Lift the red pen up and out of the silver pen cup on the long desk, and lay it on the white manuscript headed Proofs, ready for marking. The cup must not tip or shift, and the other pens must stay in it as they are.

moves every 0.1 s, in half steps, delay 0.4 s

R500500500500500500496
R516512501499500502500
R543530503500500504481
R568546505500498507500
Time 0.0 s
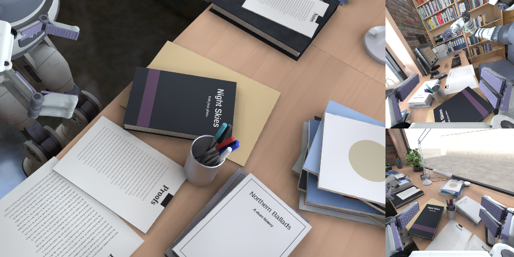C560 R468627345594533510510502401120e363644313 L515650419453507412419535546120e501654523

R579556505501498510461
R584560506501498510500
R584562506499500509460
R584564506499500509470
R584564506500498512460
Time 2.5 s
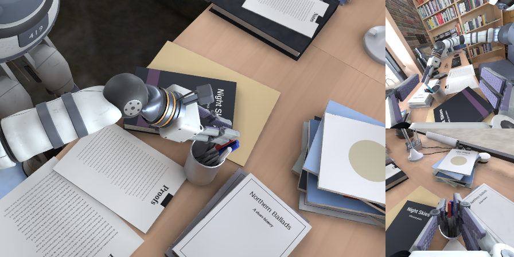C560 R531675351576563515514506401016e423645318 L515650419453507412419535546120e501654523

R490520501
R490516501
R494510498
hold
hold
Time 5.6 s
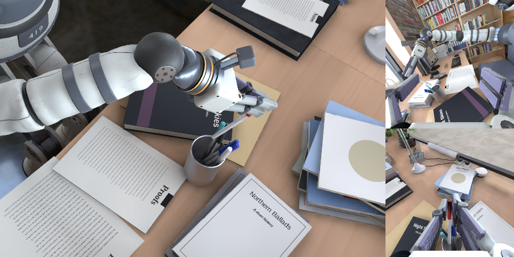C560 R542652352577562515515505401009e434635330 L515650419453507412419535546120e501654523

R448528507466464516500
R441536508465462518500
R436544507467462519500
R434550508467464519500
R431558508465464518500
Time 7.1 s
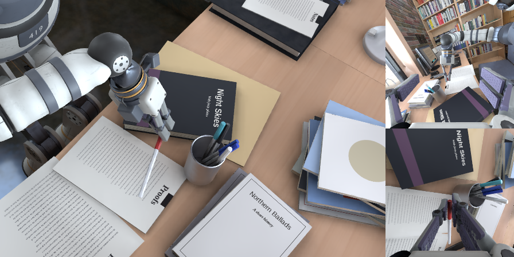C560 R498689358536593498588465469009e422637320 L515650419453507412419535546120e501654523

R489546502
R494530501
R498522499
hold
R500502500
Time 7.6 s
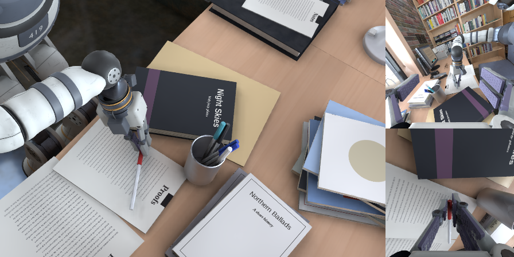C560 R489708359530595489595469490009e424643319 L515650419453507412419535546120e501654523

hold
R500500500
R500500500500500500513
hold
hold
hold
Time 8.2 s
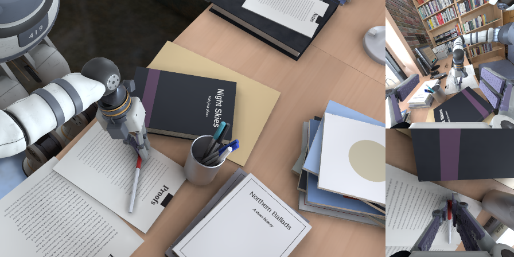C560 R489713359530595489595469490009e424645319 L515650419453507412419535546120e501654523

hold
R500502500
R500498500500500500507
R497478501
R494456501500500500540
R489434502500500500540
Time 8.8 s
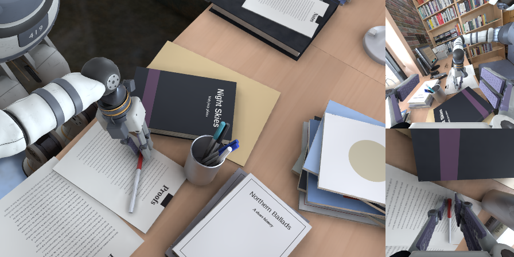C560 R489713359530595489595469490022e424645319 L515650419453507412419535546120e501654523

R483424504499500502540
R476420504499500502540
R472422506500500500540
R472432506500500500540
R476448504499500502540e482482498
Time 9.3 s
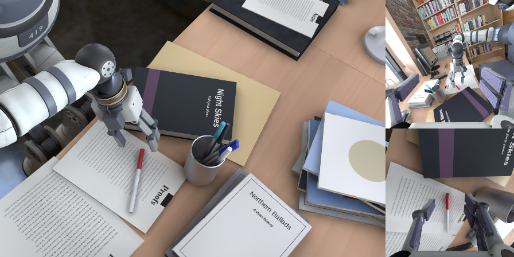C560 R487702359530595489594469490070e422640319 L515650419453507412419535546120e501654523

R486470503501500503540e491492499
hold
hold
hold
hold
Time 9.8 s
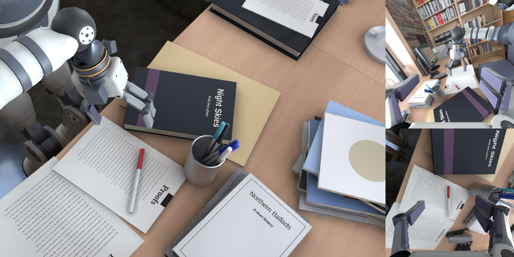C560 R480685361530595488594469490109e416631319 L515650419453507412419535546120e501654523

hold
hold
hold
hold
hold
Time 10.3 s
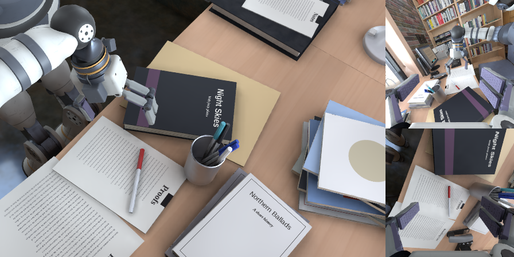C560 R480684361529595489595470490120e416631319 L515650419453507412419535546120e501654523

hold
hold
hold
hold
hold
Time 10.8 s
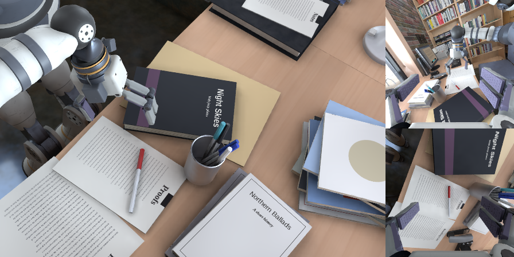C560 R480684361529595489595470490120e416631319 L515650419453507412419535546120e501654523

done
